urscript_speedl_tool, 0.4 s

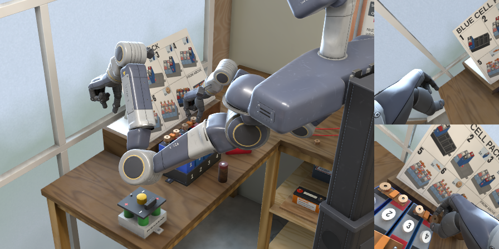R 33 937 1578, 0 100 0, -80 0 60, 7, tips 14 31 125, 17 60 126, 7 45 69, -10 42 61, -21 41 56. L -223 761 1344, 0 100 0, 78 0 -62, 14, tips 15 -26 125, 15 -67 125, 6 -44 74, -10 -40 66, -22 -39 59. Base. Camera 1085, 1 52 85, 100 -1 0

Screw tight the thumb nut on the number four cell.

speedl(in_tool([0.001, 0.000, 0.000, 0.00, 0.00, 0.00]), a=5) # right
rq_move(220) # right
set_thumb([-0.006, -0.046, 0.010]) # right
set_index([-0.007, 0.045, 0.012]) # right
set_middle([0.000, 0.000, 0.000]) # right
set_ring([0.000, 0.000, 0.000]) # right
set_little([0.000, 0.000, 0.000]) # right
speedl(in_tool([0.000, 0.000, 0.000, 0.00, 0.00, 0.00]), a=5) # left
rq_move(219) # left
set_thumb([0.000, 0.000, 0.000]) # left
set_index([0.000, 0.000, 0.000]) # left
set_middle([0.000, 0.000, 0.000]) # left
set_ring([0.000, 0.000, 0.000]) # left
set_little([0.000, 0.000, 0.000]) # left
set_base([0.000, 0.000, 0.000])
